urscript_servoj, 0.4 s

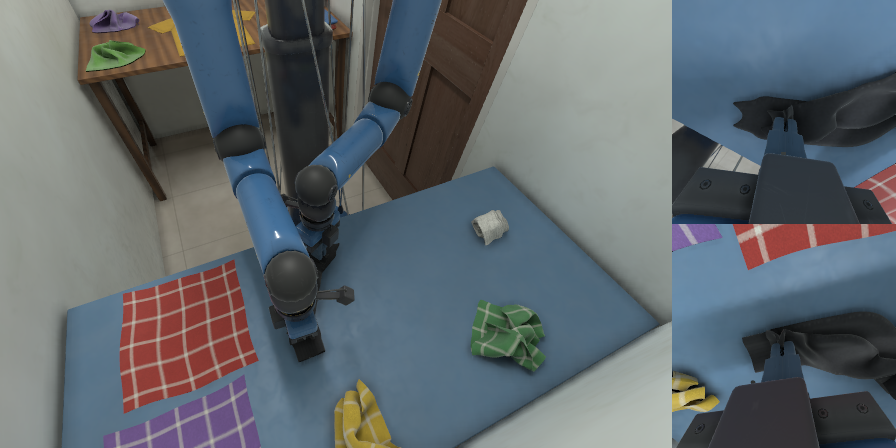R joints -3 10 86 0 -96 94, 497 -197 786, 0 0 -100, -100 2 0, 3. L joints -51 8 88 0 -97 82, 335 -103 786, 0 0 -100, 51 -86 0, 3. Torso joints 699. Base. Camera 736 -228 1444, -56 23 -79, 36 93 2
servoj([-0.0440, 0.1722, 1.5065, -0.0008, -1.6814, 1.6370]) # right
rq_move(247) # right
servoj([-0.8962, 0.1438, 1.5426, -0.0004, -1.6882, 1.4346]) # left
rq_move(247) # left
set_torso([0.699])
set_base([0.000, 0.000, 0.0000])

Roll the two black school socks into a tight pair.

servoj([-0.0569, 0.1853, 1.4430, -0.0006, -1.6283, 1.6501]) # right
rq_move(255) # right
servoj([-0.8817, 0.1333, 1.5083, -0.0004, -1.6402, 1.4207]) # left
rq_move(255) # left
set_base([0.000, 0.000, 0.0001])
